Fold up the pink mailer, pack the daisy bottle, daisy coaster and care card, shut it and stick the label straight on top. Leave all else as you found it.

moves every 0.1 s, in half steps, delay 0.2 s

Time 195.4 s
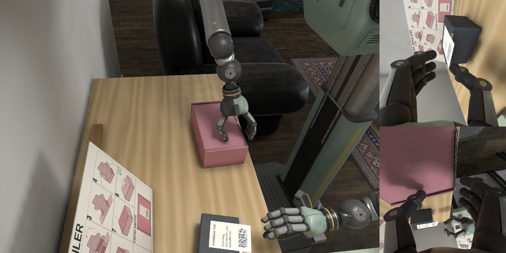C546 R547680420521592468597483514060t500460645i523538646m500538647r477537647e519589511 L561688335403517485517599498024t500522645i523480646m500480646r477480647e652608328

R446474574507498504500t500505500i500495500m500495500r500495500 L465508499
R443480582508498506500t500505500i500495500m500495500r500495500 L467500501
R443480582508496506500t500505500i500495500m500495500r500495500 L475496500
R443482579510496504500t500506500i500495500m500495500r500495500
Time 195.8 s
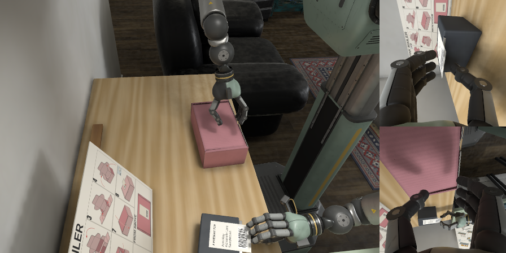C546 R540672429520594472598484515050t500465645i523533647m500533647r477532647e516579518 L553693334402516486517599498024t500522645i523480646m500480646r477480647e648614331

R442482578510496504500t500506500i500495500m500494500r500494500
R442480578508496506500t500506500i500495500m500494500r500494500e506462545
R443482579508498506500t500506500i500495500m500494500r500494500
R442482581508498506500t500506500i500495500m500494500r500494500
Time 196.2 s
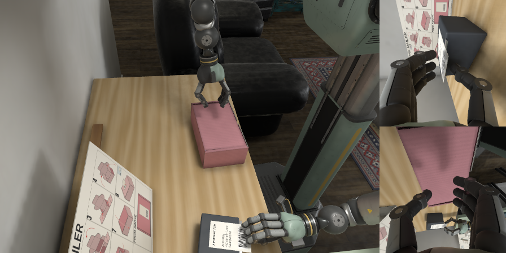C546 R525667449516596479598487517037t500471645i523526647m500526647r477525647e517572531 L549693334402517486517599498024t500522645i523480646m500480646r477480647e647614331

R455486562507498504500t500506500i500495500m500494500r500494500
R479492530t500506500i500495500m500494500r500494500
Rt500506500i500495500m500494500r500494500
Rt500506500i500495500m500494500r500494500
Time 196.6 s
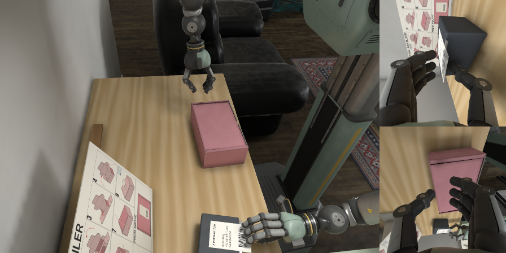C546 R514664463513598484598490518024t500478645i523521647m500519647r477519647e519566540 L550693334402517486517599498024t500522645i523480646m500480646r477480647e647614331

Rt500506500i500495500m500494500r500494500
R503498503t500506500i500495500m500494500r500494500
Rt500506500i500495500m500494500r500494500
Rt500506500i500495500m500494500r500494500
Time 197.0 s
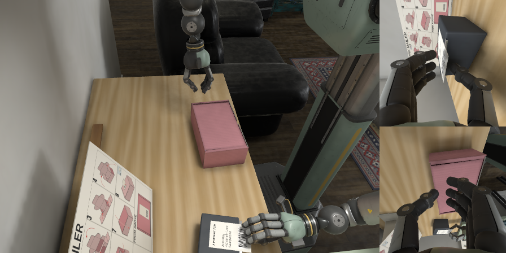C546 R514664463513598485598490518012t500483645i523516647m500513647r477513647e519565540 L550693334402517486517599498024t500522645i523480646m500480646r477480647e647614331

Rt500506500i500495500m500494500r500495500 Lt500486499m500509499
Rt500506500i500495500 Lt500485498m500513496
Ri500495500 Lt500484497m500513496
Rt500502499i500499500r500498499 Lt500489497m500512495
